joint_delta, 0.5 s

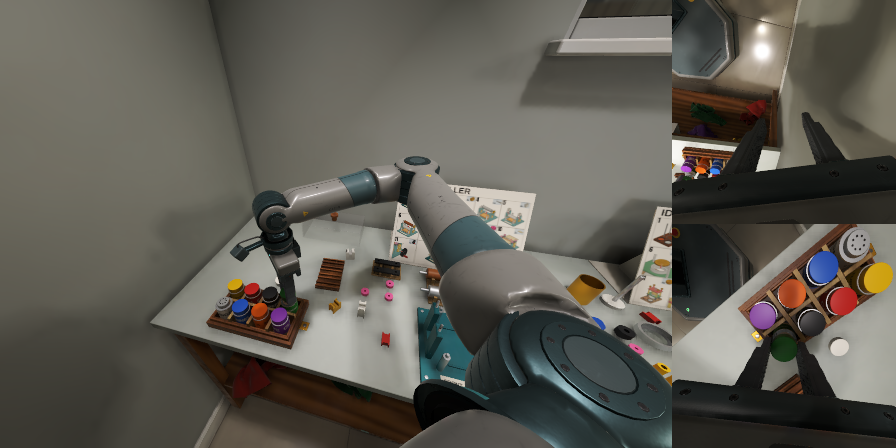R joints 89 41 -92 121 -92 87 -5, 511 -169 100, 0 0 -100, 100 -10 0, 40. L joints 72 82 -44 131 102 -99 20, 435 407 269, 23 -13 -96, 50 87 0, 58. Torso joints 666. Base. Head -36 36. Camera 125 -50 607, 65 -48 -59, -59 -81 0

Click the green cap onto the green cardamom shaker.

R486496487497481487498490 L497502498502498504499500 T502 B500500500 E501500
